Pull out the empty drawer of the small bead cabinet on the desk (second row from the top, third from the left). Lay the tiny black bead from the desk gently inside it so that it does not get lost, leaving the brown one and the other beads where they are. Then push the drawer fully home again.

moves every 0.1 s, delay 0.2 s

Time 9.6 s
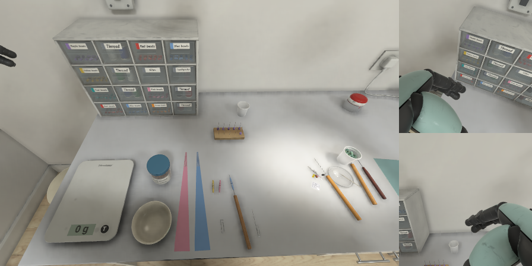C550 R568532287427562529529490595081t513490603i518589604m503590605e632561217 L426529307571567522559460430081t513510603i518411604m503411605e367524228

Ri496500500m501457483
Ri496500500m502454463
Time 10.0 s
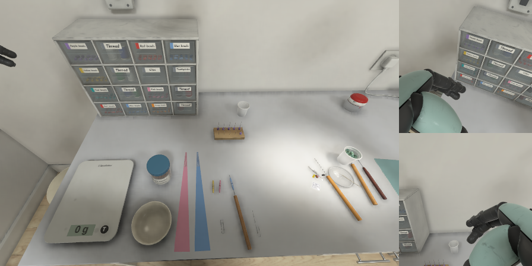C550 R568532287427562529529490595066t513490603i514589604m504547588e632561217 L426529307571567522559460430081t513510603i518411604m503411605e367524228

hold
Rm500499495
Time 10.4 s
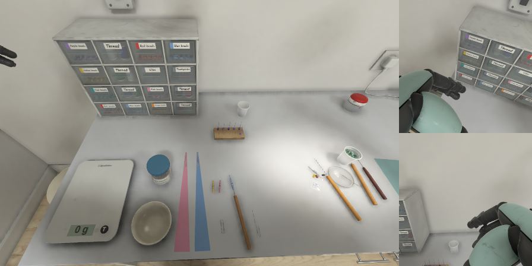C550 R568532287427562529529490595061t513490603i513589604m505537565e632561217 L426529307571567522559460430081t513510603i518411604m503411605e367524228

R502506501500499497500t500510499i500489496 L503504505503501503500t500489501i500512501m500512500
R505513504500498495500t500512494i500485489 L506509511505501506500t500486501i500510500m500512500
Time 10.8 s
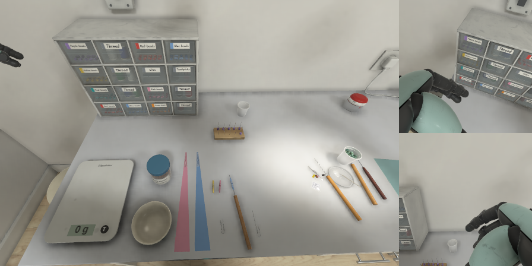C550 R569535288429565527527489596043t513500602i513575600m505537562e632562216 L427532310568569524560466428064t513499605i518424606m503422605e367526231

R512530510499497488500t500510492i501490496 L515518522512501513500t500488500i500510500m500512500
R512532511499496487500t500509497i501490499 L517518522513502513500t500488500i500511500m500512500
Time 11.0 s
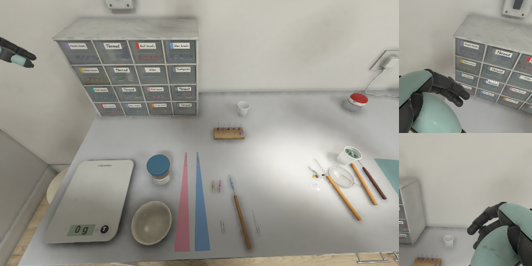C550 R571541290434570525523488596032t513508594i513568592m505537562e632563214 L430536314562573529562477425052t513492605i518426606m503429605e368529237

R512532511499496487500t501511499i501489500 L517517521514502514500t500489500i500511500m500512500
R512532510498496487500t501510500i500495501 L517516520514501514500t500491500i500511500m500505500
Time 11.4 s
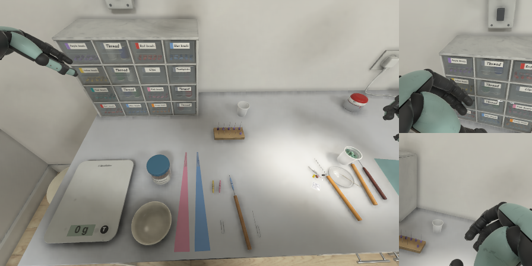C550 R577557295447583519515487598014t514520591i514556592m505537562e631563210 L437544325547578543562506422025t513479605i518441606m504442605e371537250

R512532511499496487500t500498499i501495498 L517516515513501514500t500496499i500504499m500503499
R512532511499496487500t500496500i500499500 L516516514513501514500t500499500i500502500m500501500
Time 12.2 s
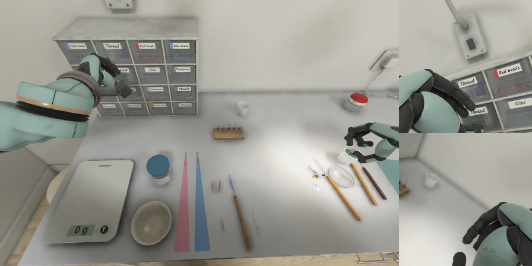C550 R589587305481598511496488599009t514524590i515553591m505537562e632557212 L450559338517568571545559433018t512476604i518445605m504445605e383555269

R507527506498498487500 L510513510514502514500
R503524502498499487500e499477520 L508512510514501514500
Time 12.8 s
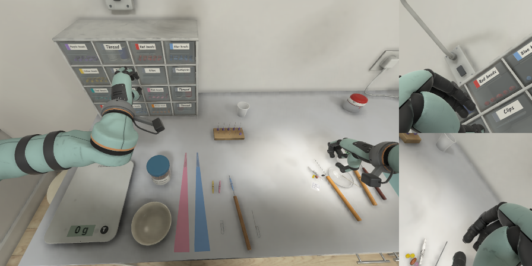C550 R593606308509599504491496600007t514525591i515553591m505537563e631545222 L456567346501546589520587455019t513477604i518445605m504445605e389564273

R499505496499501496500 L506508507512502511500
R500501497499501498500 L505505504509502508500
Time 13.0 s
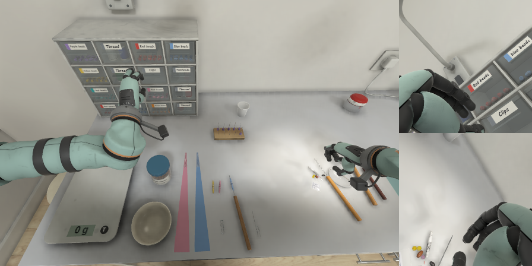C550 R593609307515599503492499600007t514525591i515553591m505537563e631541226 L458570349499537593511592463019t513477604i518445605m504445605e391565274

L503503502506502506500
L502501500
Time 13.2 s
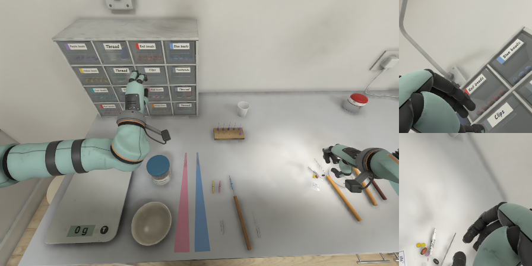C550 R593610307517599502493500600007t514525591i515553591m505537563e630540227 L459571350498530595504595470019t513477604i518445605m504445605e392566275

hold
L499498499500500500500
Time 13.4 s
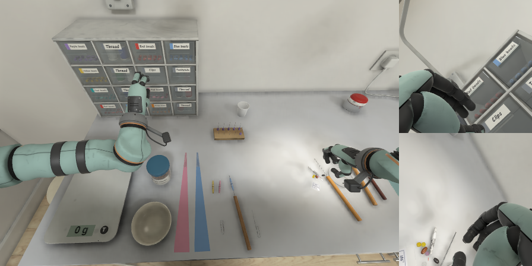C550 R592609307517599502493500600007t514525591i515553591m505537563e630540227 L460571350498527596501596473019t513477604i518445605m504445605e392566275

hold
hold
hold
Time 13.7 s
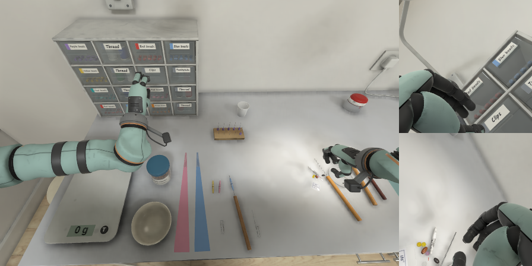C550 R592610307517599501493500600007t514525591i515553591m505537563e630540227 L460571350498527596501596473019t513477604i518445605m504445605e392566275

hold
L499497498
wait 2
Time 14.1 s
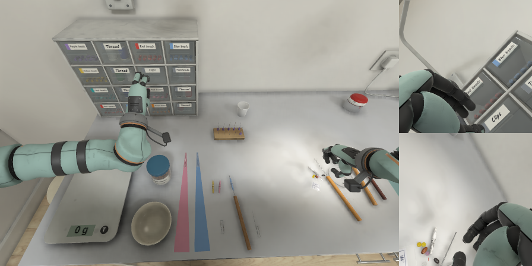C550 R592610307517599501493500600007t514525591i515553591m505537563e630540227 L460571350498527596501596473019t513477604i518445605m504445605e392566275

hold
L498499502
L498500507e504497503
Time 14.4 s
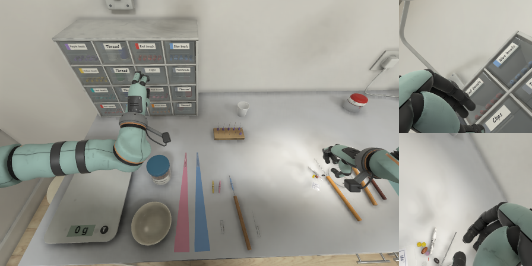C550 R592610307517599501493500600007t514525591i515553591m505537563e630540227 L460571350498527596501596473019t513477604i518445605m504445605e392566275

L498502513e506497505
L498504518e508499507
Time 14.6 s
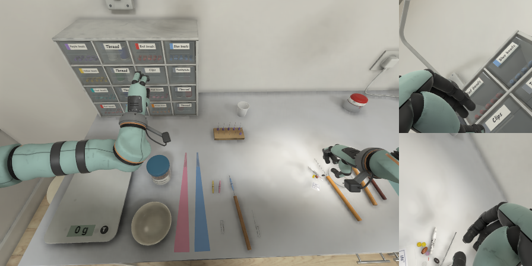C550 R592610307517599501493500600007t514525591i515553591m505537563e630540227 L460571351498527596501596473019t513477604i518445605m504445605e393565276

L498505521e510500507
L498504522500499500500e510499507
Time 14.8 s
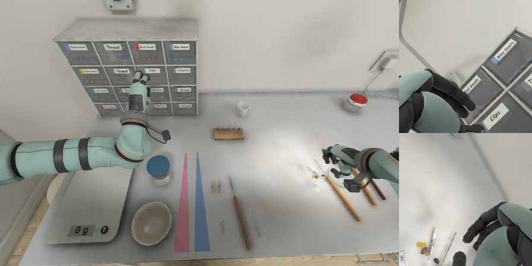C550 R592610307517599502493500600007t514525591i515553591m505537563e630540227 L459572355498527596501596473019t513477604i518445605m504445605e394565277

L498501518
L498501515
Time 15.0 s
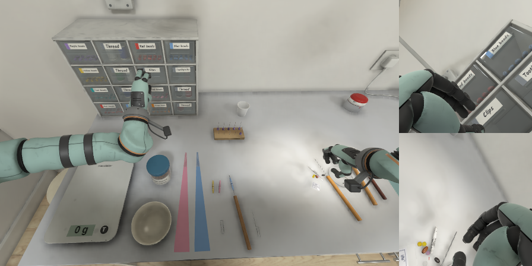C550 R592610307517599502493500600007t514525591i515553591m505537563e630540227 L459574360497527596501596473019t513477604i518445605m504445605e396565279

L498499511
L499499508
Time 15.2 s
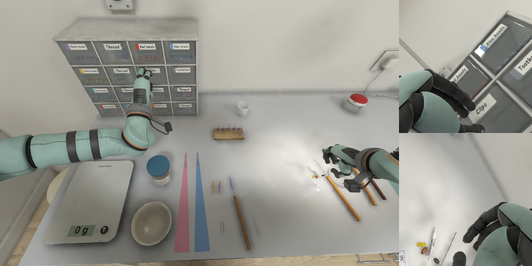C550 R592610307517599502493500600007t514525591i515553591m505537563e630540227 L459574364497527596501596473019t513477604i518445605m504445605e398565280

L499498505
L499498502
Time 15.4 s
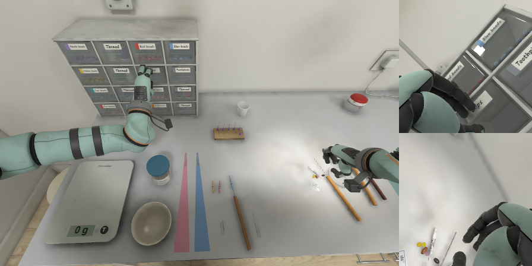C550 R592610307517599501493500600007t514525591i515553591m505537563e630540227 L459575367497527596501596473019t513477604i518445605m504445605e399565280

hold
hold
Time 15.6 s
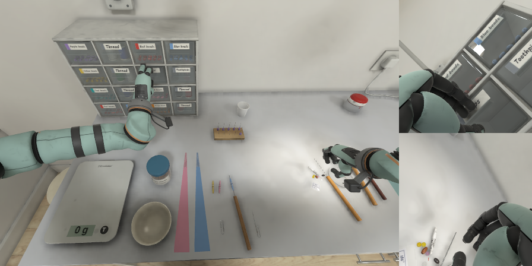C550 R592610307517599502493500600007t514525591i515553591m505537563e630540227 L459574368497527596501596473018t513477604i518446605m504445605e399565280

Lt500498500i500501500m500503500
Lt500495500i500504500m500505500
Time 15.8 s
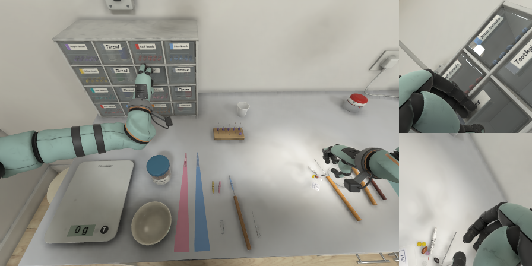C550 R592610307517599502493500600007t514525591i515553591m505537563e630540227 L459574368497527596501596473018t513477604i518446605m504445605e399565281

L499499500m500505500
Lt500496500i500504500m500505500
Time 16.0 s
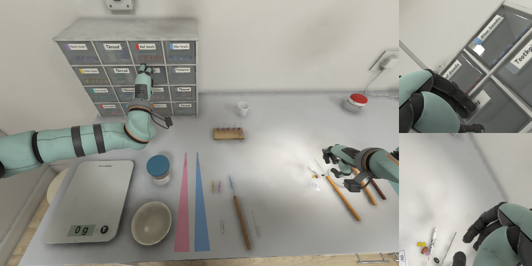C550 R592610307517599501493500600007t514525591i515553591m505537563e630540227 L459575368497527596501596473012t513474604i518449605m504449605e399565281

Lt500496500i500504500m500505500
Lt500496500m500505499
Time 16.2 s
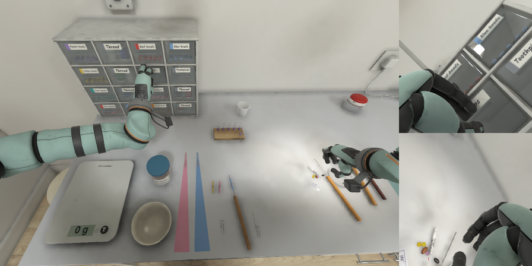C550 R592610307517599501493500600007t514525591i515553591m505537563e630540227 L459575368497527596501596473009t513472604i518450605m504451605e399565281

Lt500496500i500504500m500506499
Lt500496500i500504500m500501500
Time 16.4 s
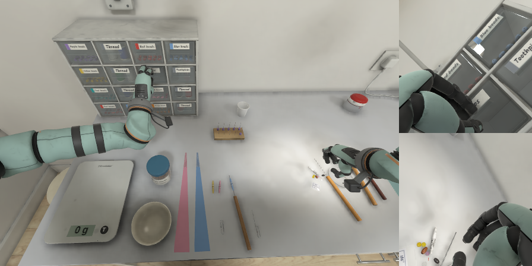C550 R592610307517599501493500600007t514525591i515553591m505537563e630540227 L459575368497527596501596473004t513470604i518453605m504453605e399565280

Lt500496500i500504500
Lt501494498i500503499m500503499
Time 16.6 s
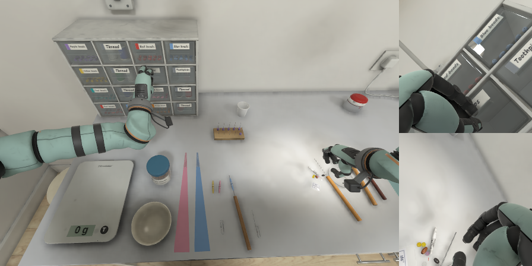C550 R592610307517599502493500600007t514525591i515553591m505537563e630540227 L459574368497527596501596473001t513468605i518454605m503454606e399565281

Lt502483492i499510495m500508496
Lt504473485i499517490m501511494
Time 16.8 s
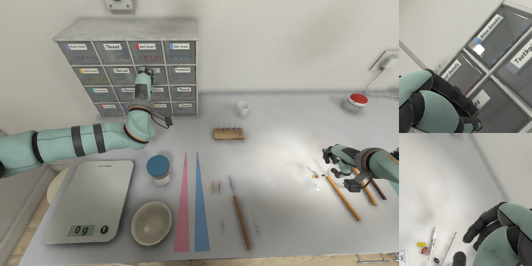C550 R592610307517599501493500600007t514525591i515553591m505537563e630540227 L459575368497527596501596473000t513467604i518455605m503455606e399565281

Lt504472484i499519489m501512493
L499499495
L500499490i500518491
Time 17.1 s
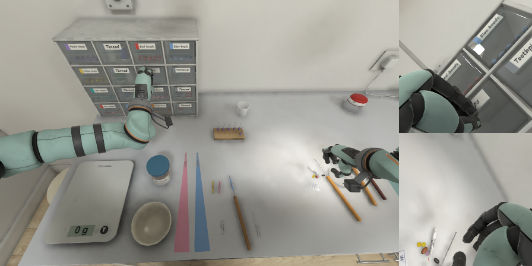C550 R592610307517599501493500600007t514525591i515553591m505537563e630540227 L459574368497527596501596473000t513466604i516456604m504455605e399565280

L500499483
L500499476e492501494
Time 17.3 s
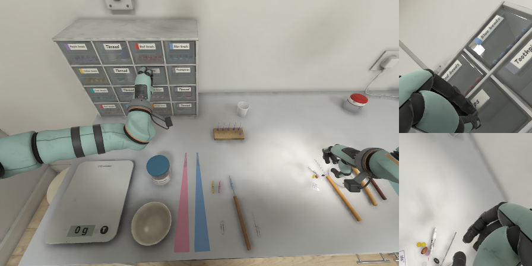C550 R592610307517599501493500600007t514525591i515553591m505537563e630540227 L459575366497527596501596473000t513466604i517456604m504455605e398565280

L500499470e490501493
L501499467e489504492
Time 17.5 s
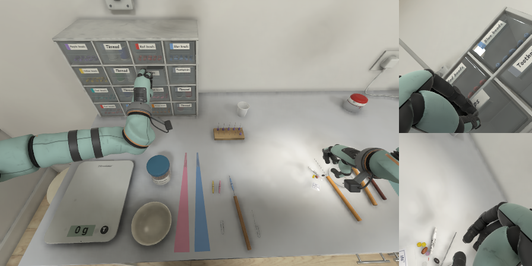C550 R592610307517599501493500600007t514525591i515553591m505537563e630540227 L459575361497527596501596473000t513466604i517456605m504455605e396566279

L501499466e490507491
L501499466e491507491
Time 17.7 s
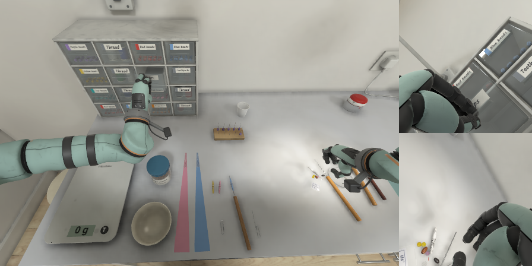C550 R592610307517599501493500600007t514525591i515553591m505537563e630540227 L459574354497527596501596473000t513466604i517456605m504455605e394566277

L501499468
L501499473
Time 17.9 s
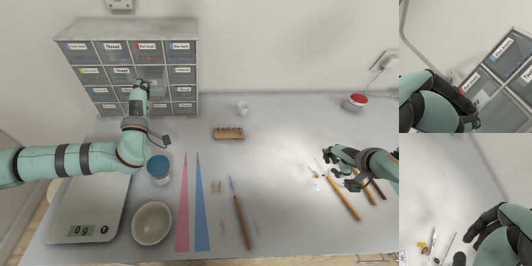C550 R592610307517599502493500600007t514525591i515553591m505537563e630540227 L459574347497527596501596473000t513466604i517456605m504455605e392568274

L500499481499500499500
L500499488
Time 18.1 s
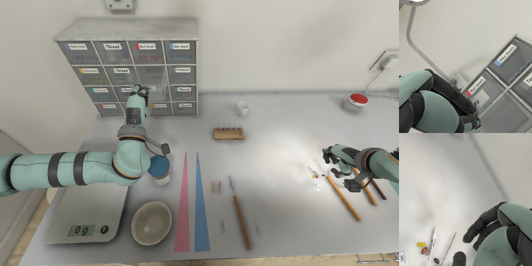C550 R593610307517599502493500600007t514525591i515553591m505537563e630540227 L460574341497527596501596473000t513466604i517456605m504455605e390569273

L500499494
L500499497
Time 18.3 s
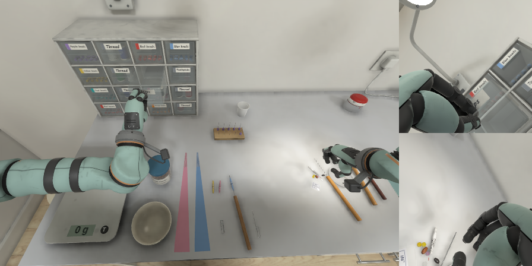C550 R592610307517599501493500600007t514525591i515553591m505537563e630540227 L460574339497528596501596472000t513466604i517456605m504455605e390570272

hold
hold
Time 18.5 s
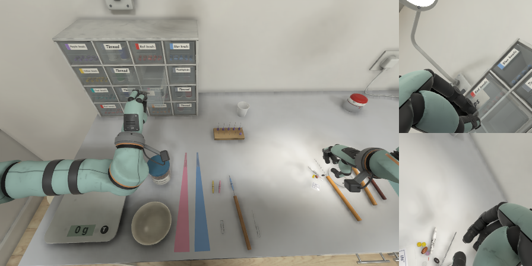C550 R593610307517599501493500600007t514525591i515553591m505537563e630540227 L460574338497528596501596472000t513466604i517456605m504455605e390571272

R501501498 Lt502478490i500514494m500509496
R502505498 Lt501492497i500505498m500503498
R504510498 Lt500501500i501500500m500499500
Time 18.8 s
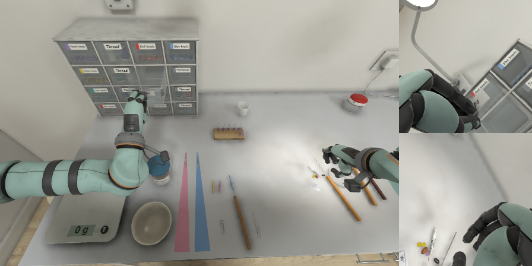C550 R593610307517599501493500600007t514525591i515553591m505537563e630540227 L460574338497528596501596472000t513466604i517456605m504455605e390571272

R505515498 Lt501501500i502499500
R504517498500500499500 Lt501501500i501498500m500498500
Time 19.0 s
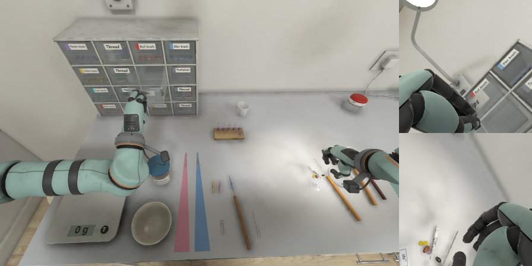C550 R593612307517599501493500600007t514525591i515553591m505537563e630542227 L460574338497528596501596472000t512467604i515455605m504455605e389571272

R503517498 Lt500502500i500498500m500498500
R502513498 L499499497t500506500i500495500m500494500
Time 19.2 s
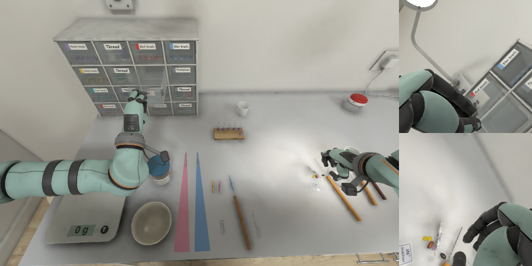C550 R594616306517599501493500600007t514525591i515553591m505537563e631546227 L460575338497528596502596472002t513468604i516454605m504453605e390571272

R501509499 L499499493t500507500i501491500m500492500
R500506498 L500498487i501493500m500494500
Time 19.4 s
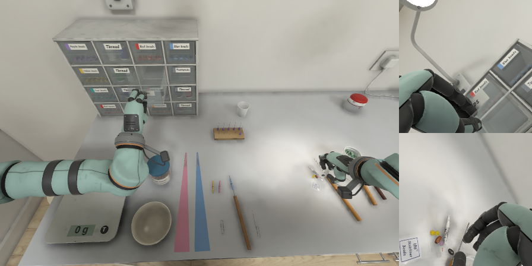C550 R595620306518598501493500600007t514525591i515553591m505537563e631550227 L460575338497528596502596472004t513469604i516452605m504452605e389571272

R500502498 L500498482501501501500i501496500e497501497
R500500499 L500499479e497501497
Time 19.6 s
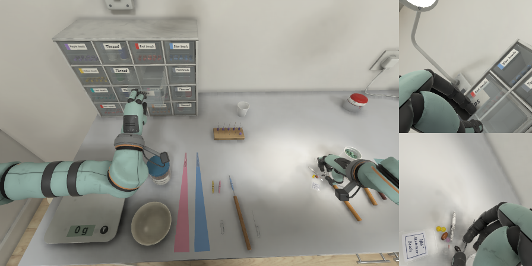C550 R595622306518598501493500600007t514525591i515553591m505537563e631552227 L460575336497528596501596472014t513474604i517447605m504447605e389572271

L500499479m499500500e498504496
L500499483
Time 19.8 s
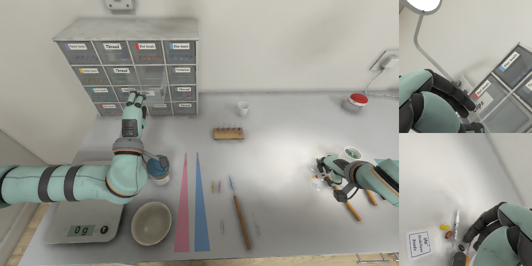C550 R595623306518598501493500600007t514525591i515553591m505537563e631552227 L460574332498527596500596473018t513475604i517445605m504445605e388572270

L500500488
hold
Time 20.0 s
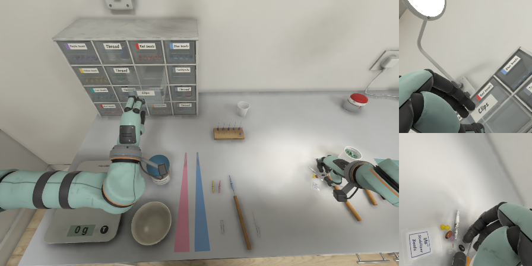C550 R595623306518598501493500600007t514525591i515553591m505537563e631552227 L460575328498528596500596472018t513475604i518445605m504445605e387573269

Ri499501501 L500499498t500501500
hold
